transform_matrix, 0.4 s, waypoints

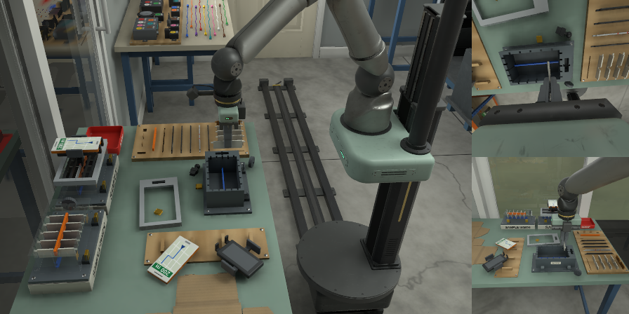R 507 244 981, 0 0 -100, 0 -100 0, 2. Base. Camera 571 1276 1674, -7 -81 -58, -100 8 1
matrix: 1.000 0.000 -0.003 0.507 0.000 -1.000 0.000 0.244 -0.003 0.000 -1.000 0.981; gripper: 0.002
base: 0.000 0.000 0.000

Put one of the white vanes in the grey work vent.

matrix: 1.000 -0.008 -0.002 0.519 -0.008 -1.000 0.002 0.323 -0.002 -0.002 -1.000 0.957; gripper: 0.000
